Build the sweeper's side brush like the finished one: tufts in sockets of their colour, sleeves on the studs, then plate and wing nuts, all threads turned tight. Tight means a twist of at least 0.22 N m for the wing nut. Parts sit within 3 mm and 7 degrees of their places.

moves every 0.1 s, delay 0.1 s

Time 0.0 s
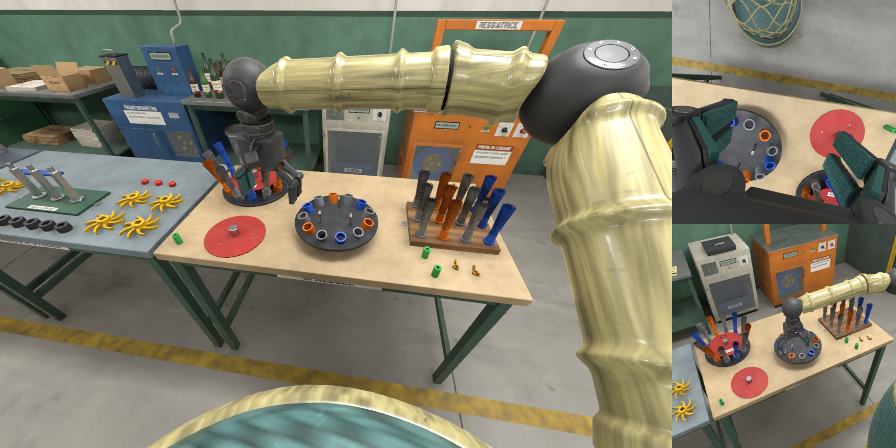C542 R461584370499600500404499527112e576521333

hold
B505500505
B516500519
R499501502 B531501536
R498503504 B542502549
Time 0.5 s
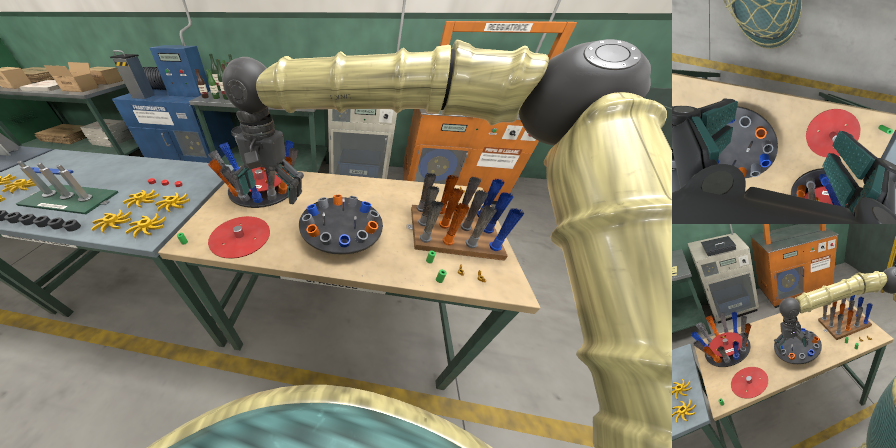C542 R461584370499600500404499527112e578521332

B547502555
B547502553
B541502546
B528501533
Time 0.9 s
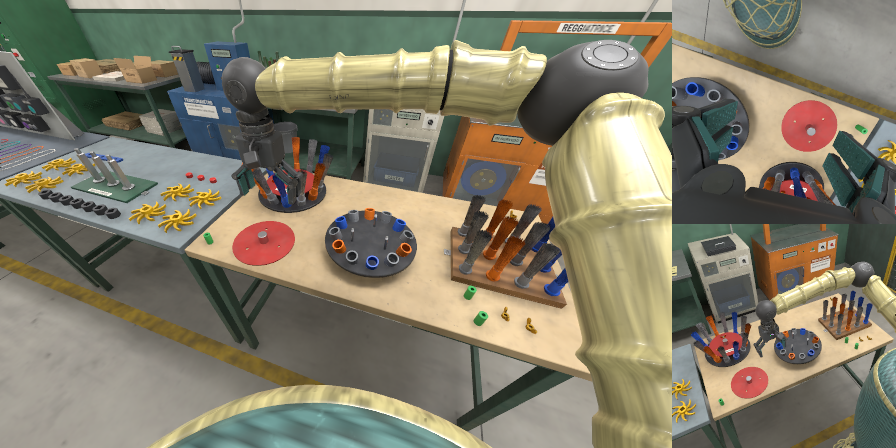C542 R461584369499600499404499527112e578521330

B513500515
R501497496
hold
hold
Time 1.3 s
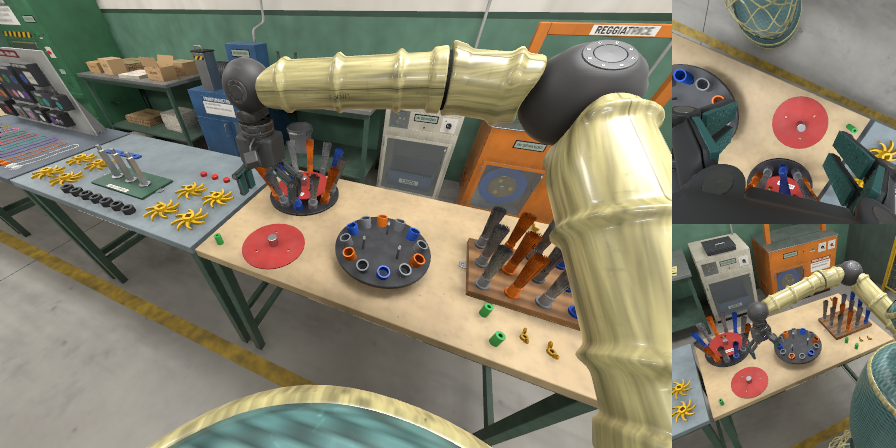C542 R461584370499600500404500527112e576521334

hold
hold
hold
hold
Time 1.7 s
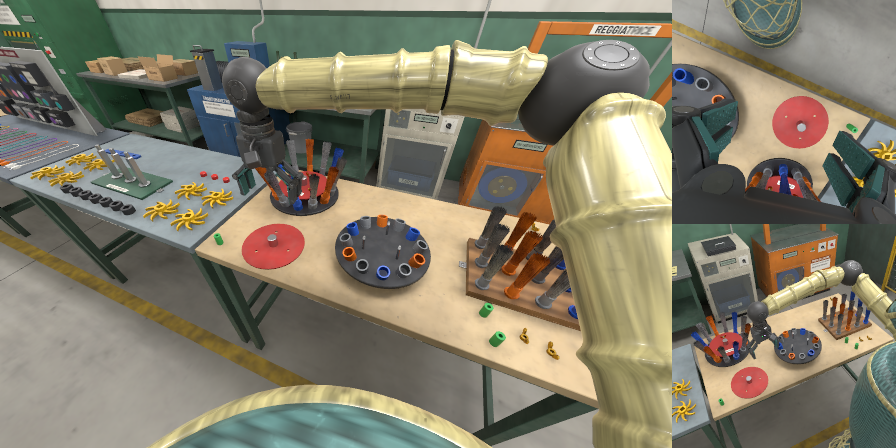C542 R461584370499600500404499527112e576521333

hold
R509501499500502500500
R520502496500504500500
R533503495500507500500
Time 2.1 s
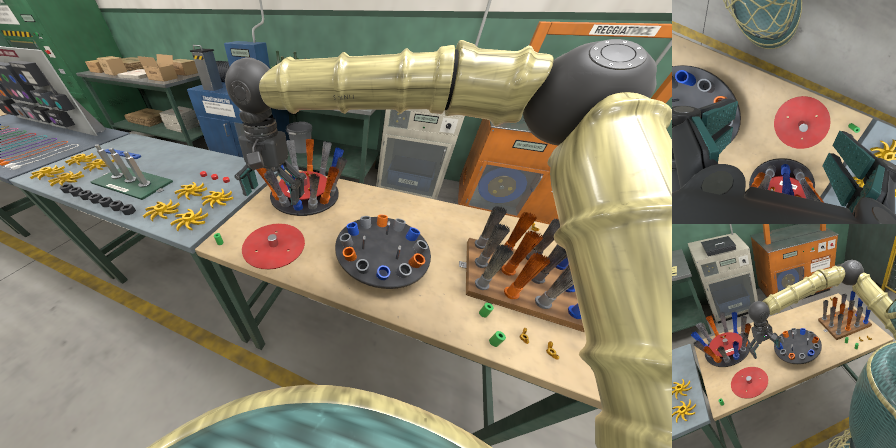C542 R464585369499600500404500529112e578521333

R542505495500509500500
R548506494500512500500
R552506492500514500500
R554505492499515500500
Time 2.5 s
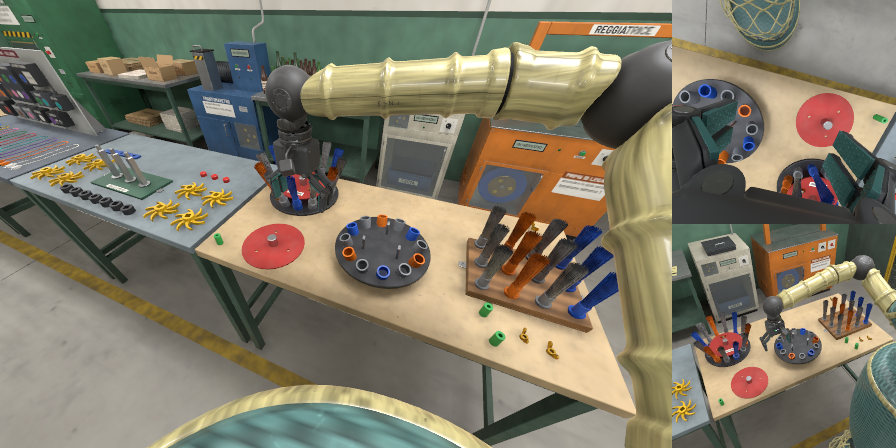C542 R482587367499600500410499543112e594520328

R554506493499516500495
R552506493500517499500
R552506492500518499480
R552505492499518499500
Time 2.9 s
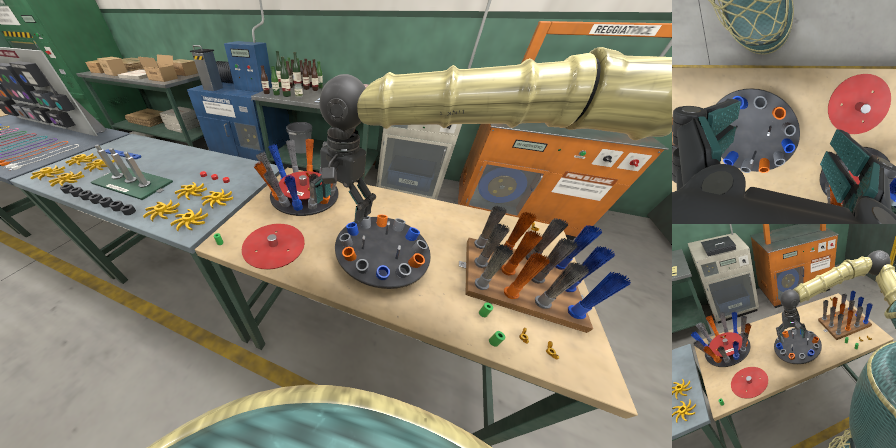C542 R506590364499600500423499564104e615520319

R551506493499518500476
R551506494500518500500
R550506493500518499476
R550505493499518499500
